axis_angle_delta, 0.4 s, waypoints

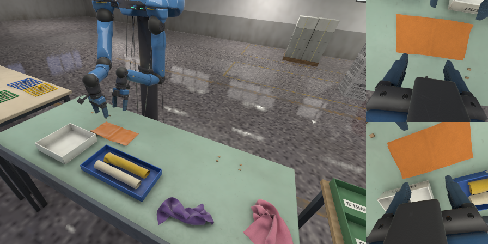R 539 99 187, -9 1 -100, 10 100 0, 74. L 423 138 184, 33 4 -94, -3 -100 -6, 76. Base. Camera 1186 912 824, -75 -31 -58, -43 90 8

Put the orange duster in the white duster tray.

right position: 0.4 2.2 0.6; rotation: 0.06 0.42 0.91 6.2; gripper: 7.7
left position: 0.5 -1.9 0.8; rotation: -0.82 0.33 0.47 3.7
base: 0.0 0.0 0.0
